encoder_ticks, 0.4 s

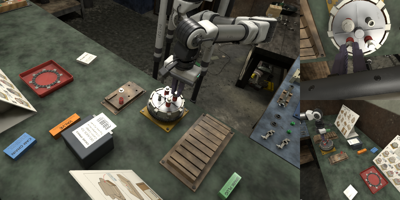R joints -67 104 76 106 72 100 -29, 689 94 118, 0 0 -100, -23 -97 0, 11. Torso joints 544. Base. Camera 1192 152 610, -64 -20 -74, -36 93 7
1283,3235,2908,3256,2867,3181,1718,11,544,0,0,2048

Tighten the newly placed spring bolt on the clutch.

1286,3226,2903,3255,2873,3187,2323,0,544,0,0,2048
